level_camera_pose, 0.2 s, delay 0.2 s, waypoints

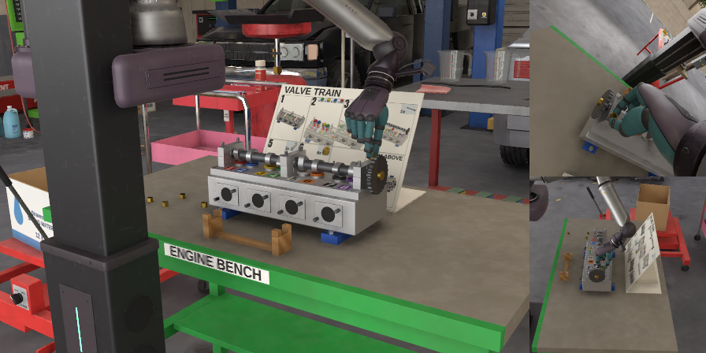R 220 322 1325, 0 100 0, -58 0 -81, 2, tips 16 34 124, 16 58 125, 7 45 63, -10 43 56, -22 42 51. Base. Camera 499, -1 27 96, 100 3 0
R555580581500600500442500419002t500500500i500500500m500500500r500500500l500500500 B500500500

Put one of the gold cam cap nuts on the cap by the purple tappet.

R555580581500600500452500412004t500498500i500502500m500500501l501499501 B500499500
